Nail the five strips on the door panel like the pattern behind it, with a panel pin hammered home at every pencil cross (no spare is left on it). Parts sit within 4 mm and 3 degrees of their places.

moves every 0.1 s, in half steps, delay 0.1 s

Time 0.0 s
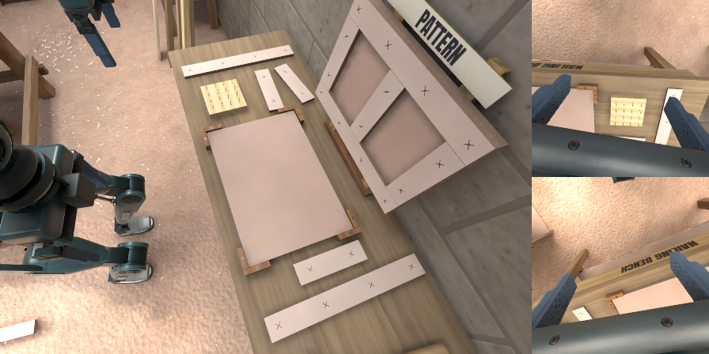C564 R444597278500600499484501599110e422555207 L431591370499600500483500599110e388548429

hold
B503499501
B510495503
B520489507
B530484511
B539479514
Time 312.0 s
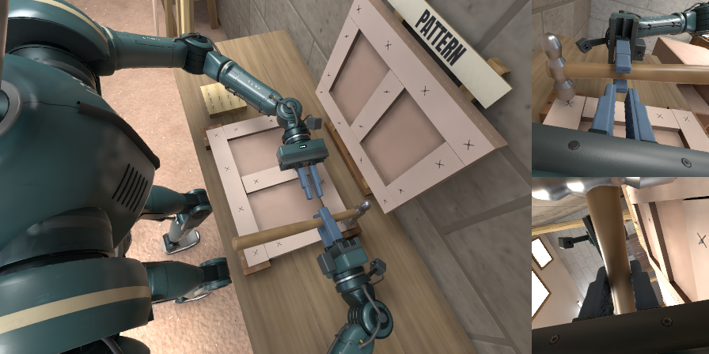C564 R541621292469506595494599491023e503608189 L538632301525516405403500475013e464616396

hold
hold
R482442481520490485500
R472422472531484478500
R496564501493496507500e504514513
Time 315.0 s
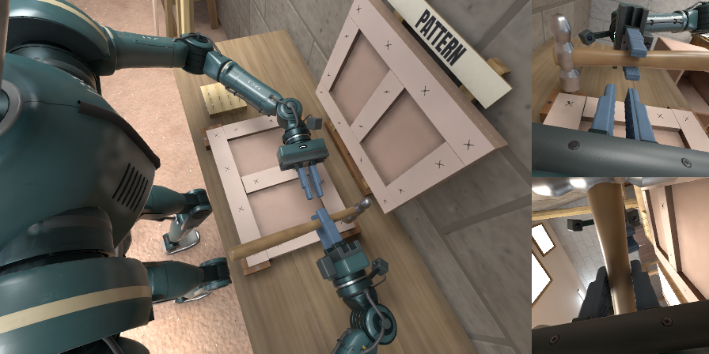C564 R538615289463499593500600502023e503608189 L538632301525516405403500475013e464616396

R507548509493502509500
R480348471539490469500
R490454488509498491500
R518656531462510529500
R514602528471508520500
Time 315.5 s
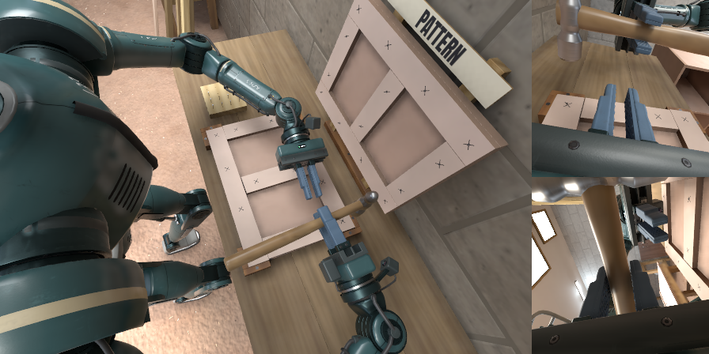C564 R540633292466508594488598487024e503612192 L539632301525516405403499475013e464616396

R494420501506500485500e499464476
R486392488513498480500
R493452495
R500496500
R500498500
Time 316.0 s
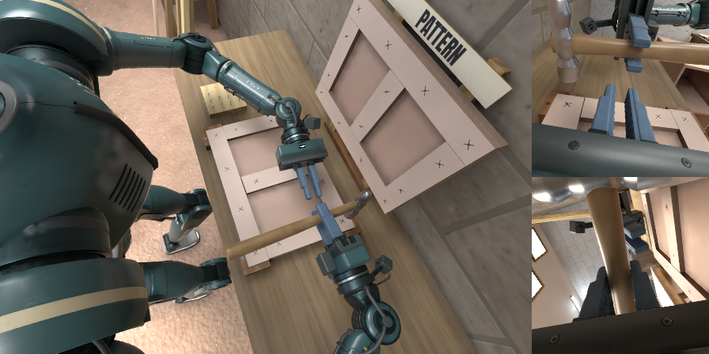C564 R539621292467508594496599490023e503607189 L539632301525516405403499475013e464616396

hold
hold
R491448481516496486500
R486428468525492483500
R508568497490502515500
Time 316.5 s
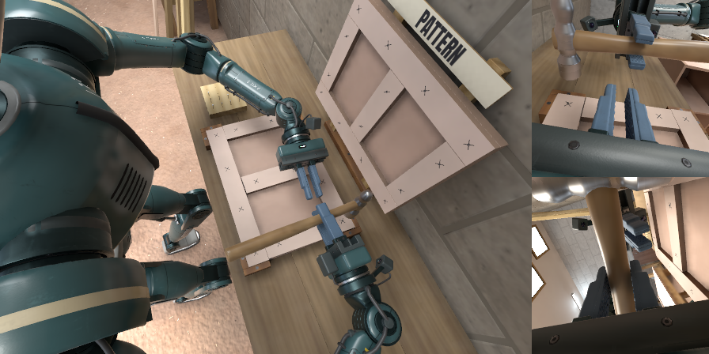C564 R537612289464501593503600500023e502605186 L539632301525516405403499475013e464616396

R528698532460512543500
R507550511492502511500
R478350473533492464500
R491458489503498490500
R518652527467508532500e519534539
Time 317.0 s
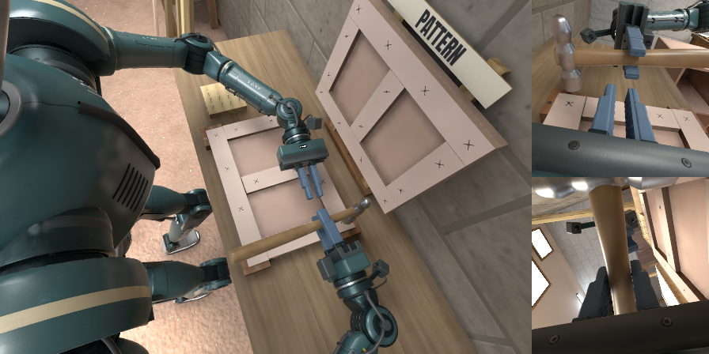C564 R538615288465502594501600498023e502607188 L538632301525516405403500475013e464616396

R507552511494502513500
R478348473533492466500
R489460490503498490500
R518650527468508530500
R509550509494502513500
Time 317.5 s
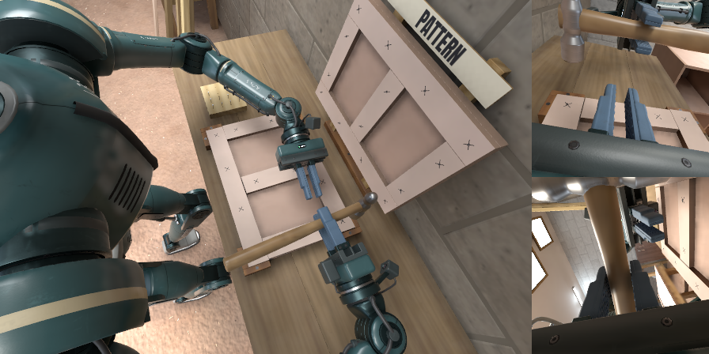C564 R539626290466508594492599489023e503611191 L538631301525516405403500475013e464616396

R478348473533492466500
R489460490503498490500
R518652529468508530500e520536541
R509552511494502513500
R478348473533492466500
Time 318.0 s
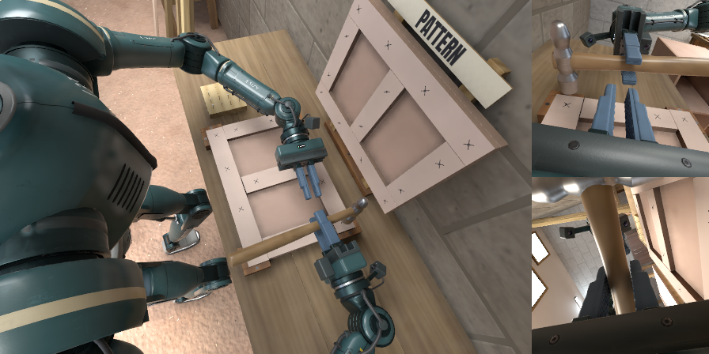C564 R541635293467509594486598486025e503611191 L539632301525517405403499475013e464616396

R490458488503498490500
R518654527467508532500
R509550509494500513500
R478348473533490466500
R489460492503498490500
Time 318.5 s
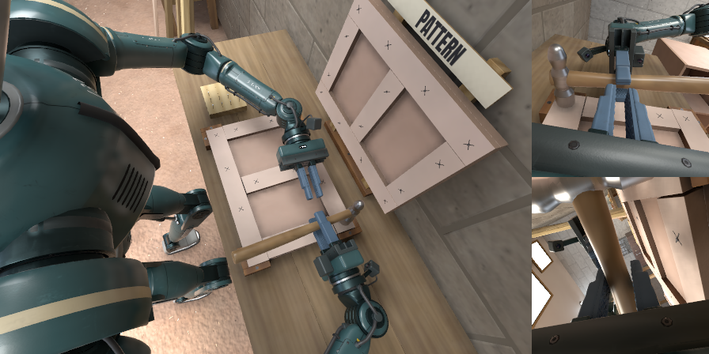C564 R540625290466505594491599492024e502607188 L539632301525516405403499475013e464616396

R518648527468508530500e517534539
R509548509494502511500e505510511
R480348473533492464500e483456459
R489460490503498490500
R518652527467508532500
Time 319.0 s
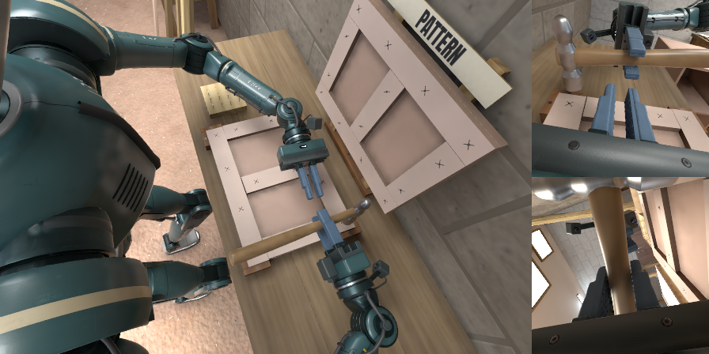C564 R538615288465503594500600497023e502606188 L538631301525516405403500475013e464616396

R507550509494502513500
R477352475533492466500
R489458490504498488500
R518652527468508530500
R509550509494502513500e504514513
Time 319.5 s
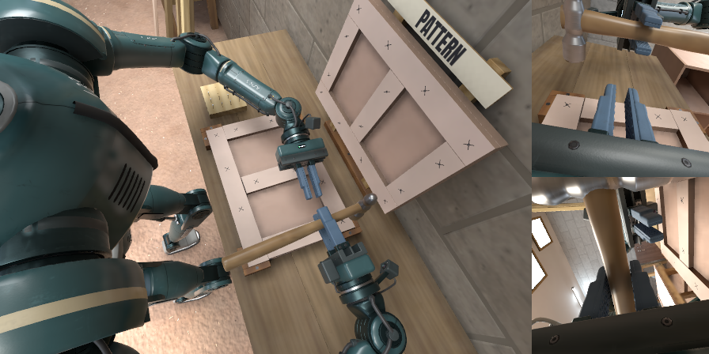C564 R539627290466508594492599489023e503611191 L538631301525516405403500475013e464616396

R478350473533492466500e487456462
R491458491503498490500e498482486
R518650527468508530500e518540541
R509552511494502513500e504516513
R478348473533492466500
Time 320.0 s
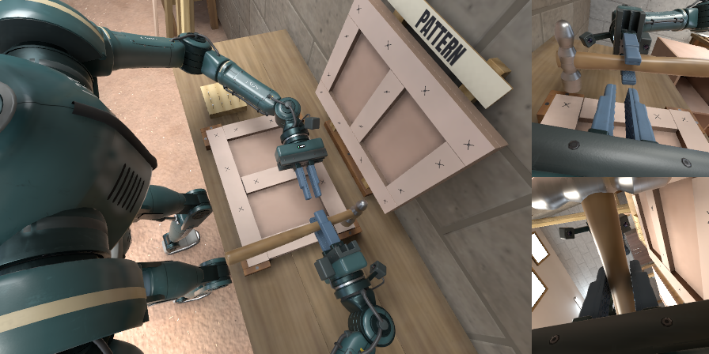C564 R541631292467507594488599488024e503611191 L539632301525517405403499475013e464616396

R488452488505498491500
R518652529468508530500
R516600527477508521500
R490416497507502477500
R482394485512498475500
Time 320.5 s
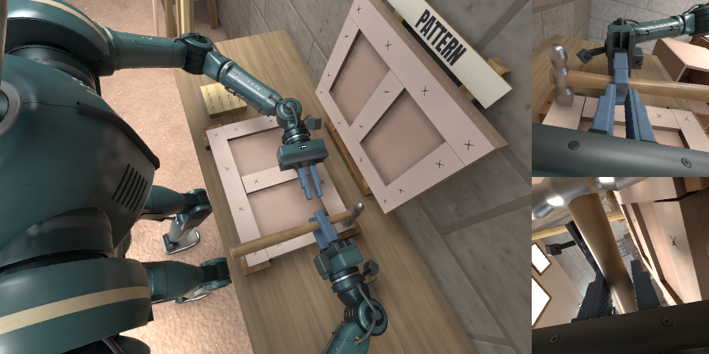C564 R540631293469511594489598485024e503608189 L539632301525516405403499475013e464616396

R493452495
hold
hold
hold
hold
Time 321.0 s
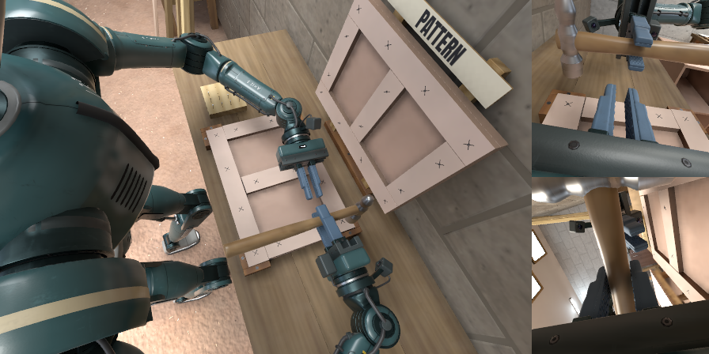C564 R538620291468509594497599489023e502606187 L539632301525516405403499475013e464616396

R492452485519492491500
R487436478530486490500
R509572507494498517500
R525698536456508540500
R505552511490502511500e507508511
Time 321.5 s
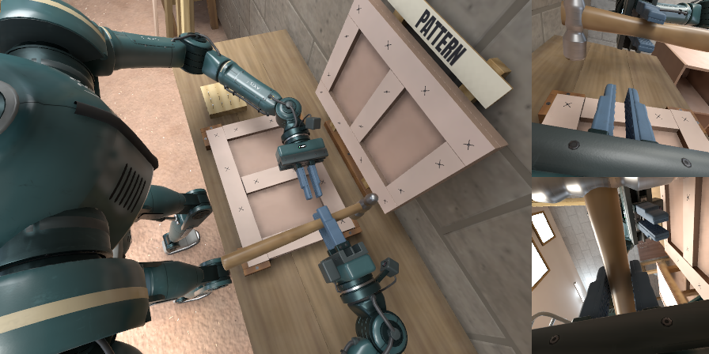C564 R540633292465508593485598486023e504612193 L539632301525516405403499475013e464616396

R480352471535494469500
R491458489505498493500
R518648531462508529500
R512594528473508518500
R490416499507502477500
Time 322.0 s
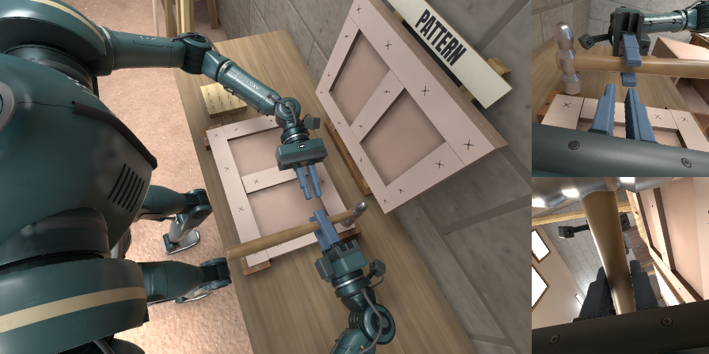C564 R541634294466511594487598484023e504611193 L539632301525516405403499475013e464616396

R482392485512500475500
R493450495508498487500
hold
hold
B499500500
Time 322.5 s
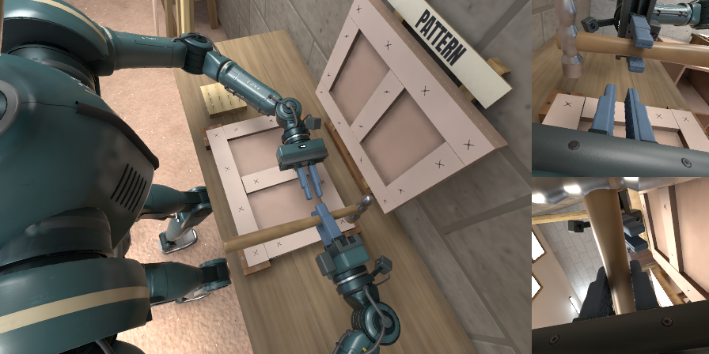C564 R538621292467509594496599489023e503607188 L539632301525516405403499475013e464616396

B492502500
B478504500
R496496499501500496500 B463507501
B451509501
B445510501
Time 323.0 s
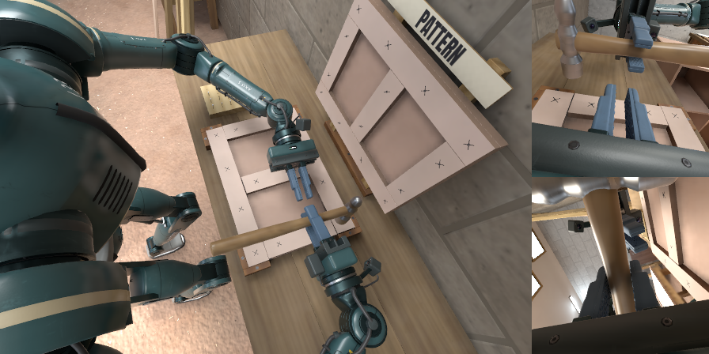C564 R527621290467509594497599489023e489606186 L528632300525516405403499475013e449616394

B444510501
B448510501
B455509501
B467507500
B483503500
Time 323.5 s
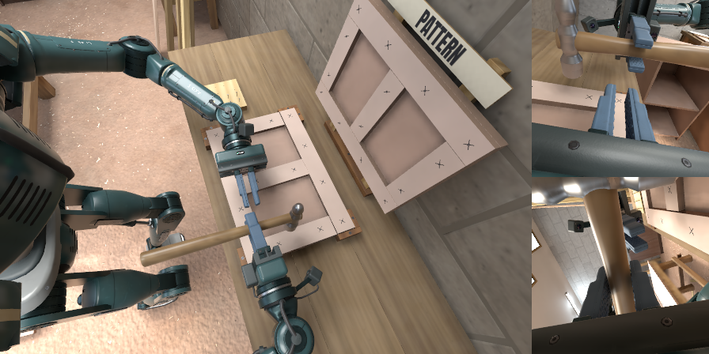C564 R497620286467509594498599489023e463606182 L498632295525516405403500474013e423616390

hold
hold
hold
hold
hold
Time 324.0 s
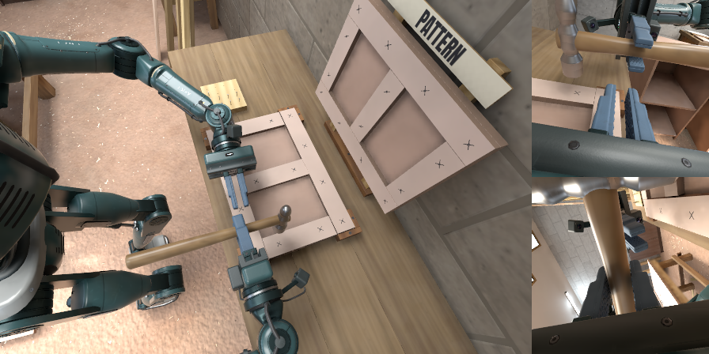C564 R497621286466509594497599489023e462606182 L497632295525516405403499474013e422616390

hold
R506500499 L493502519508498503500
R510500497502500498500 L486502542518498504500
R512500498 L481502564525498508500
R514500500502500498500 L477504578533496509500
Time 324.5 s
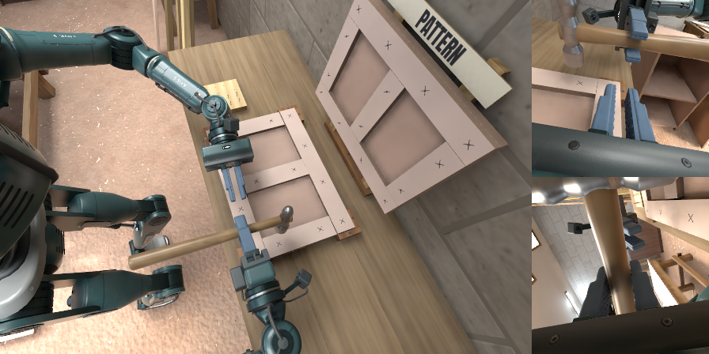C564 R499621286466509594498599490023e462607183 L495632303526528408404499473013e420608397

R514502498502500498500 L474506587537496511500
R514502498502500498500 L473506591537496511500
R518502499502500498500 L471506593535496511500
R523502497505500497500 L470506599533496511500
R525502497 L469506607529498508500e451450535
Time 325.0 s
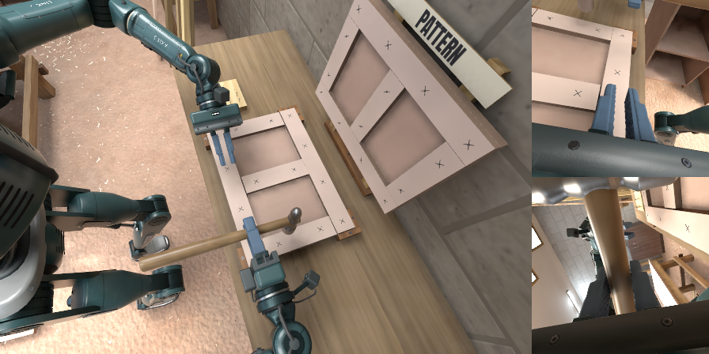C564 R504622285466507594498600492023e464609186 L486634332525561425405499468013e410590410

R525502497504500499500 L469506607522498505500e447462531
R525502497504500499500 L469504605514498504500
R525504495 L467504606
R525502497505500497500 L467504604500500500500
R525502497 L470506601494500499500
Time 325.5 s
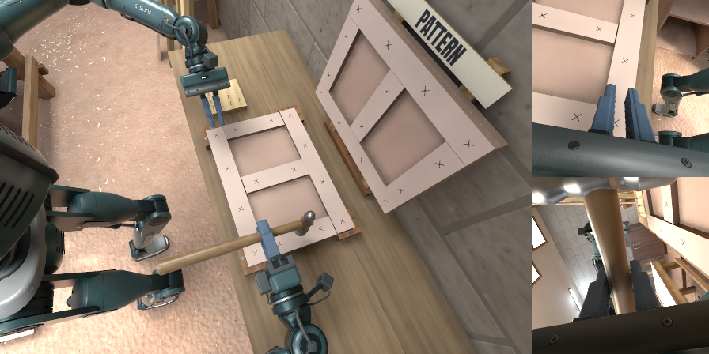C564 R510623284466504594499600495023e467611190 L478635358525567430406500466013e394585417

R525502497504500499500 L470506601488500496500
R523504497 L470506601486500496500
R523502497504500499500 L469504603486500496500
R523502497 L469504603485500494500e477504503
R518502499502502498500 L469506603485500494500e486502502
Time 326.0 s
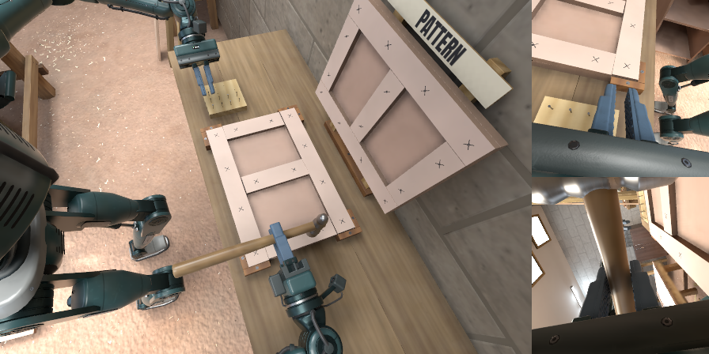C564 R517624283466501594499600498023e470612196 L470636385527557422406499466013e382587419

R512502498 L470512599486500496500
R512500498502500498500 L474532583488500496500
R512498500 L480552568492500497500
R510502499503500496500 L488560541496502499500
R510502497 L493552519
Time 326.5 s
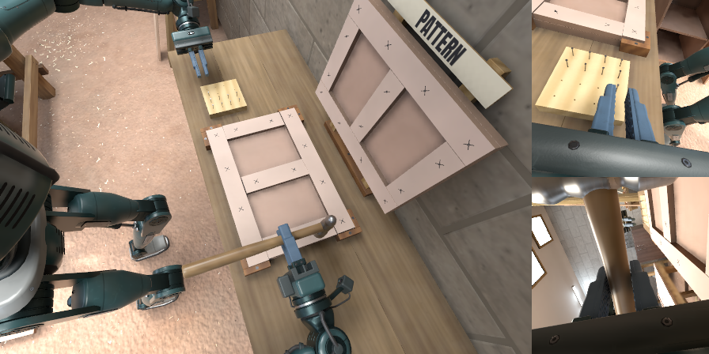C564 R520625283466501594500600499023e472613198 L463646406529548417406499467013e386593418

R506500499502500498500 L497530506500500500500
hold
hold
hold
hold
L500500500
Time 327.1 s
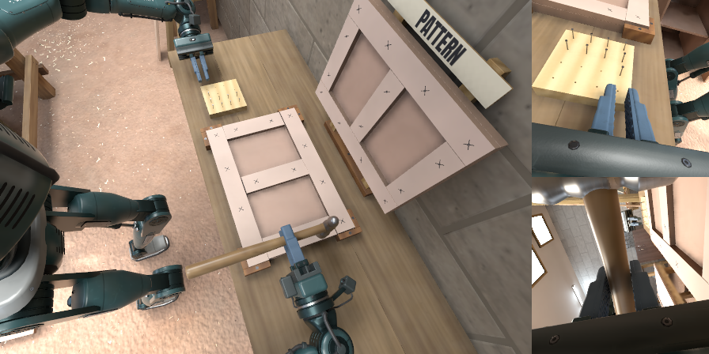C564 R521625283466500594500600500023e472614199 L463650407529548417406499467013e387595417

L503502490502500500500
L510506473504500501500
L513510462504500503500
L514512460506500503500
L511510465
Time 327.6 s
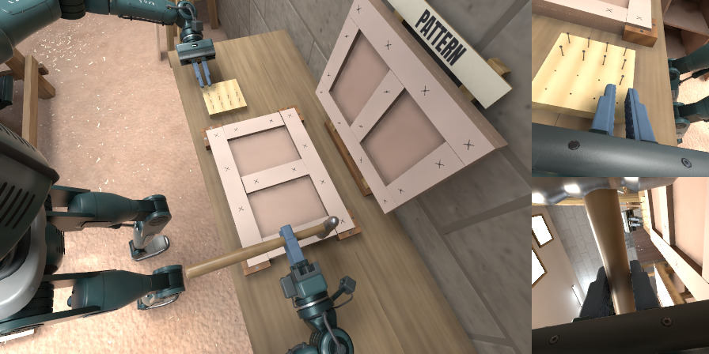C564 R521625283466500594500600500023e472614199 L466652399528552419406499467013e387594417

L508506475
L504504484
hold
hold
L500500500500500500487
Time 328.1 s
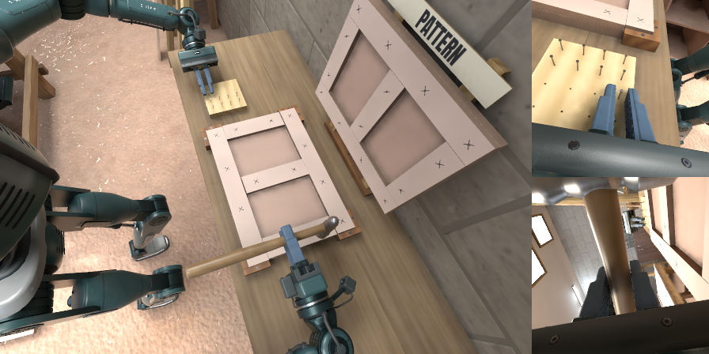C564 R521625283466500594500600500023e472614199 L467652396528552419406499467013e386595417

hold
hold
hold
hold
hold
L498478500502500500507
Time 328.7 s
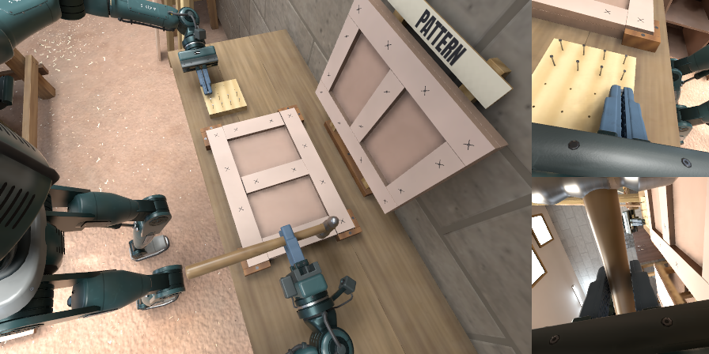C564 R521625283466500594500600500023e472614199 L467653396528552419406499467002e387595417

L501456496
L510450475
L521460448
L535476424e516492498
L543490409498500500507e525494495
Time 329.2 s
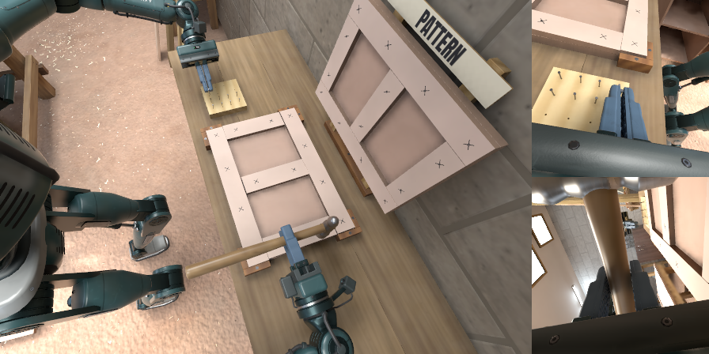C564 R521625283466500594500600500023e472613199 L472643386528553420406499467002e386591418

R500498500 L544498399
L544500399
L545498397498500498500
L544498401496500497500
L546500399
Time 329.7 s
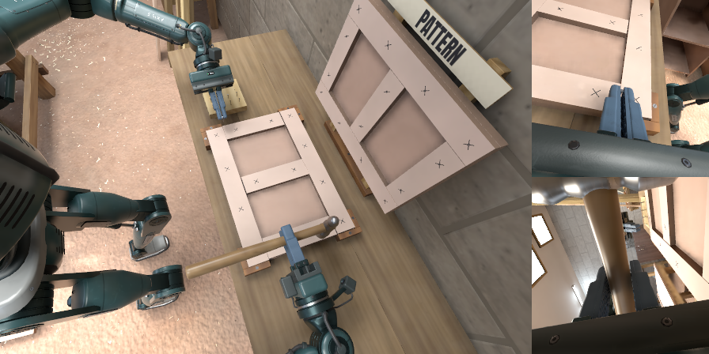C564 R521625283466500594500600500023e472613199 L484642359528551419406499467003e398593415

L546500399496498499500
L546500399494498497500e561508470
L544500401494500497500e564508464
L546498401496500497500
L546498399496500497500
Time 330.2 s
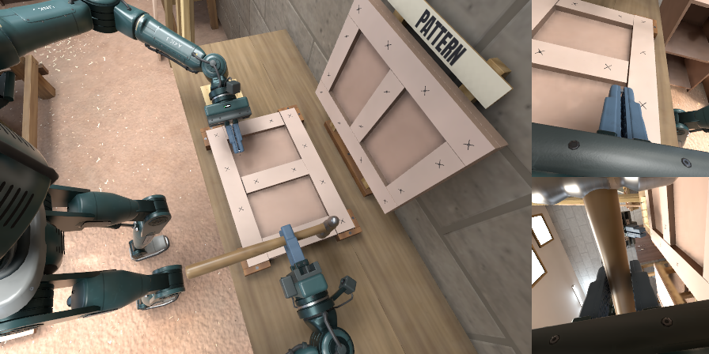C564 R521625283466500594500600500023e472613199 L497643331529548417406499467003e415597406

L546498401496498497500
L546498401494498497500
L544498401
L544500401496500499500
L546500399496500497500
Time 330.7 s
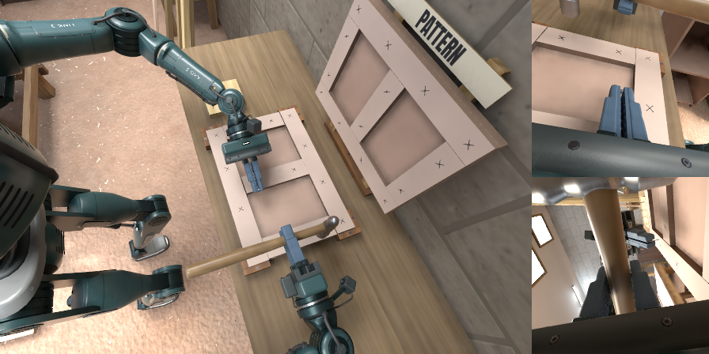C564 R521625283466500594500600500023e472613199 L511643302530543415406500467003e431601389

L544502401494500497500
L539506409
L531514422
L520522446500498500500
L510528469
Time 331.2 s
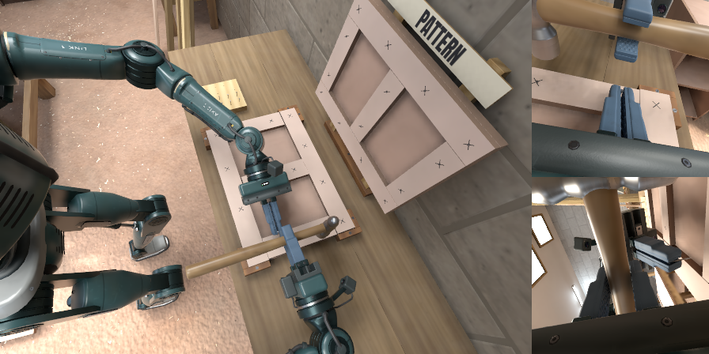C564 R521625283466500594500600500023e472613199 L520646281530541414406500467003e442605369

L504524488
L500516498
L500510502
L500510502
L500510502
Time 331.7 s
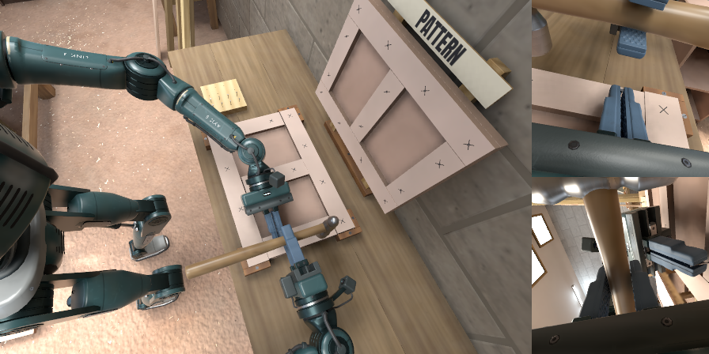C564 R521625283466500594500600500023e472613199 L520649280531541414406500466003e442608366

L498510500
hold
L498510502
L498512502
L500512502
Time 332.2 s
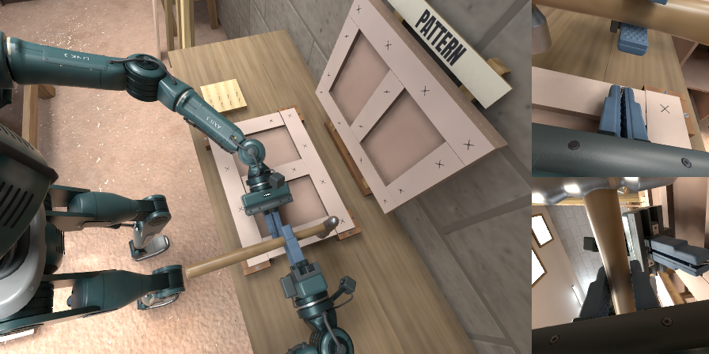C564 R521625283466500594500600500023e472613199 L520650280531541414406500466002e441608365

L500508502
L500508502
hold
hold
R475468494508496489500 L500502500500500500490
R447438489513492480500 L500498498
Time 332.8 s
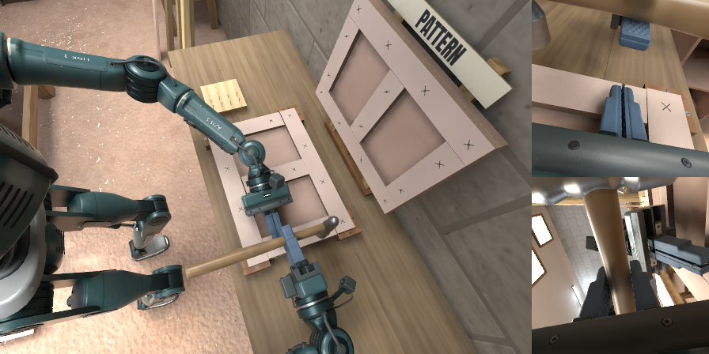C564 R521625283466500594501600501023e471613198 L520651280531541414406500467001e441609365

R435424485515492476500 L500502498
R435424485517492476500 L500504500
R437426485517492476500
R439454485511494481500 L500504502500500500500
R453598487474508513500
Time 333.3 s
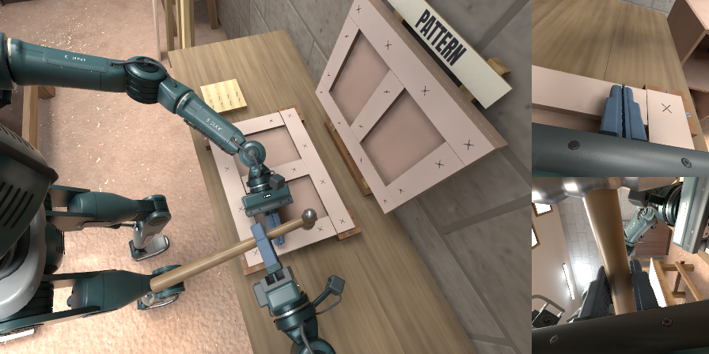C564 R504606279459495591522596515023e463608184 L520651280531540414406500467001e441609364

R467706487448518539500
R493556495490504511500e493500493
R516352504539486467500
R506456503508496487500
R485652494462514529500
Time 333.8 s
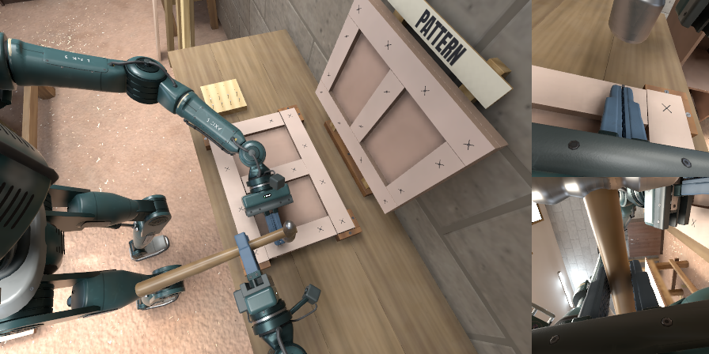C564 R500615278461502592519598506023e461607182 L520650280531540414406500467001e441609364

R497550494492504511500
R516356502538486471500
R504460501508496489500
R483648492464514527500
R497548494492504511500
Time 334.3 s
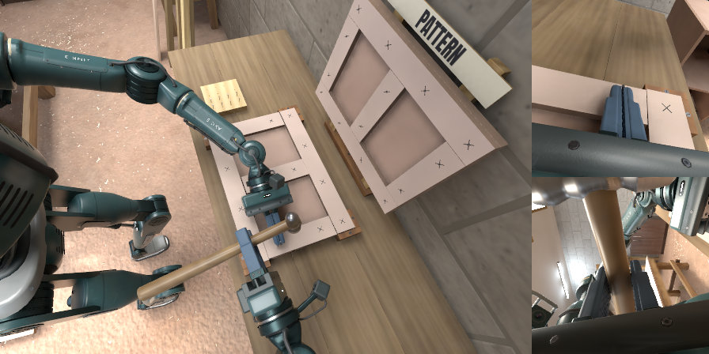C564 R499623277463505593514599501023e459610181 L520650280531540413406500467001e441609365

R516354502537486469500e526484514
R504462501506496489500e508486499
R485650492464514527500e479510489
R497548494494504511500e490508497
R516352504539486469500
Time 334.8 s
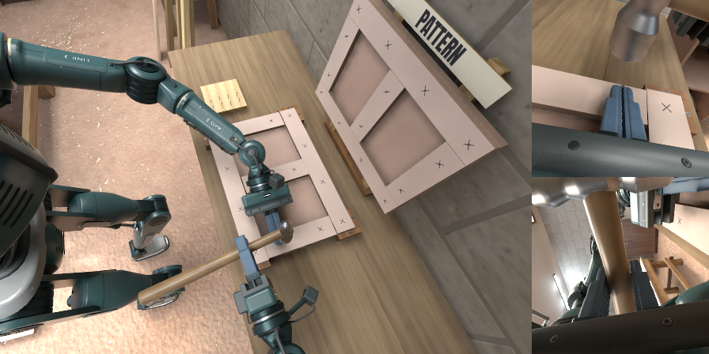C564 R499628276464504593509600500024e459610181 L520650280531540414406500467001e441609365

R505450505508496487500
R484646496461516531500
R488576486479514535500
R507400491516504512500
R549396511518498501500
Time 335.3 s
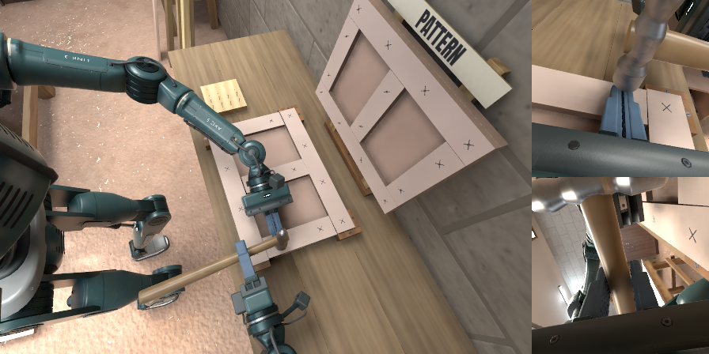C564 R500620275467500594502600500023e458607179 L520650280531540414406500467001e441609365

R585494526506498501500
R604550535497500504500
R596552534496502501500
R557530522
R521512509
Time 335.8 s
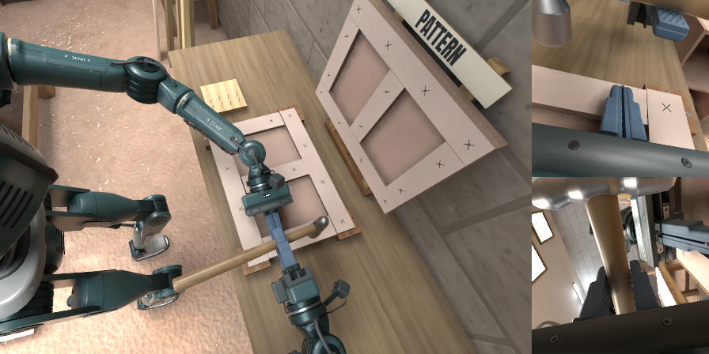C564 R521624282466499594500600501023e472614200 L520650280531540414406500467001e441609365

hold
R500500500500500500500
hold
hold
R459458488510496485500
